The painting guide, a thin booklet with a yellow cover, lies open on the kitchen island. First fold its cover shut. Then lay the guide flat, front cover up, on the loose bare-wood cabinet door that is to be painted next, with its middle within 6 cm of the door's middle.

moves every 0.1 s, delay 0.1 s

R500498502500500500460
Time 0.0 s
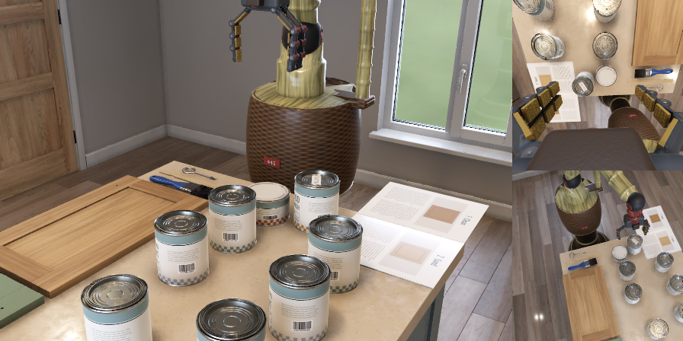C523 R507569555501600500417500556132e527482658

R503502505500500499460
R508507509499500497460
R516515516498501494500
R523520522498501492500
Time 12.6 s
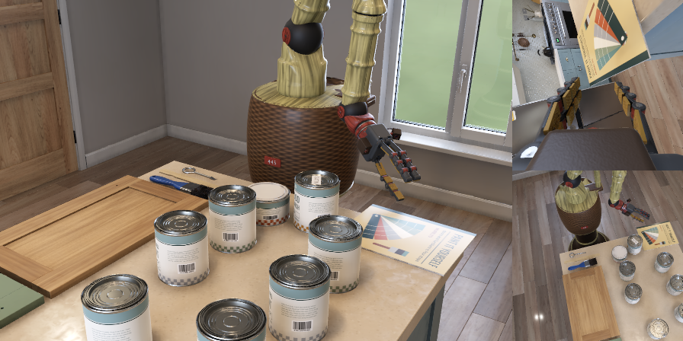C523 R595653588537547420480588543066e571516641

R501511503490503496500
R502518504487504495500
R501519504485505494500
R500520505484506494500
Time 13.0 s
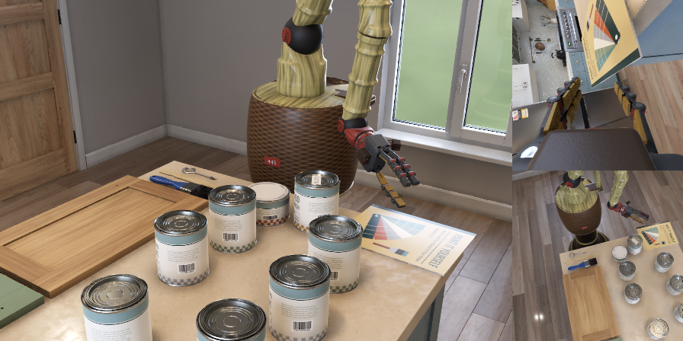C523 R596661588534528410490596526059e580535635

R500519505483506494500
R498517499484505495500
R495513493487504495500
R493507486491503496500
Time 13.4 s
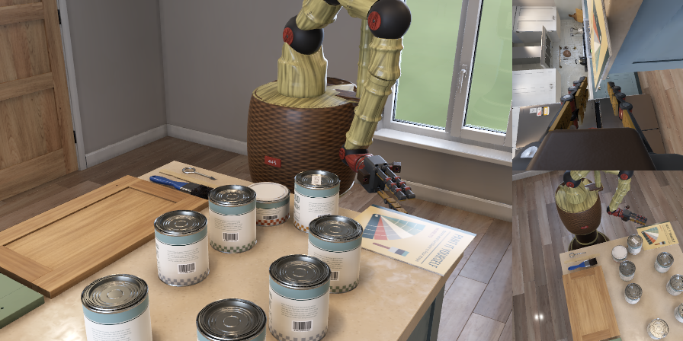C523 R595667587530508405497600508029e587559633

R493503483494503498500
R493500484495502499500
R495499487496501499500
R497499493
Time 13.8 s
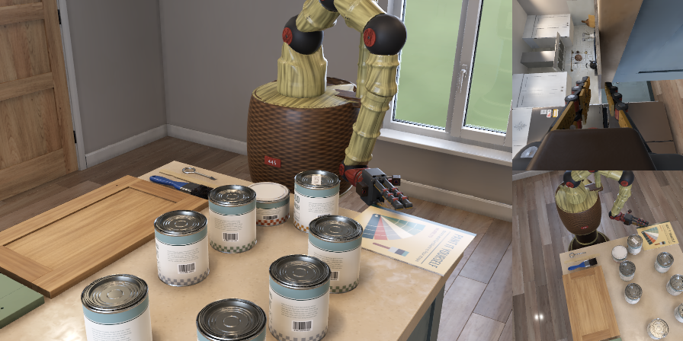C523 R593669580527500404500600500028e584566630

hold
hold
hold
R500498501500501500472
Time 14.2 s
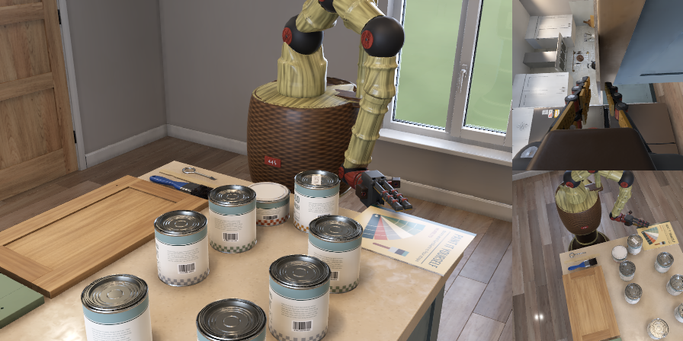C523 R593669580527500404500600500028e583566630

hold
R500498501500500500500
R499499502
hold
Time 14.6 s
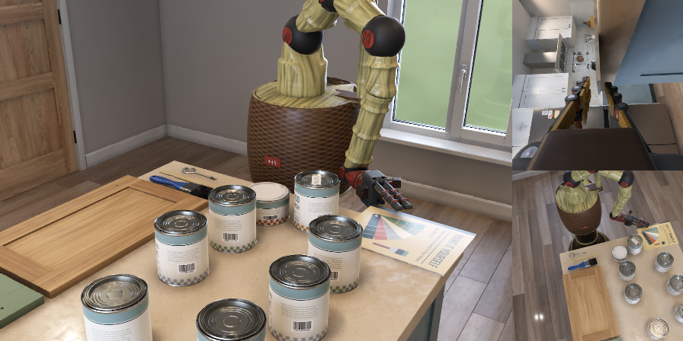C523 R593669579527500404500600500023e584566630

hold
hold
hold
hold
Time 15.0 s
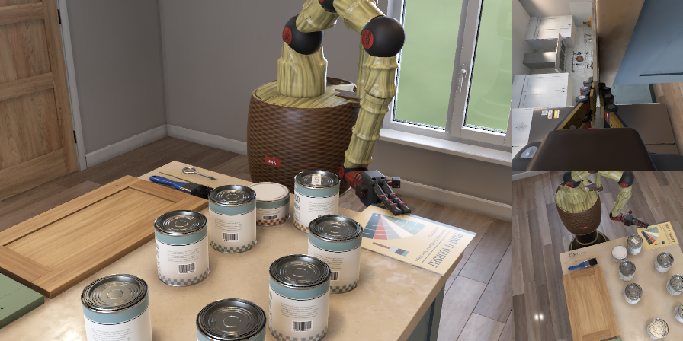C523 R593669579527500404500600500004e584566630

hold
R500496501
R501490501
R501481500
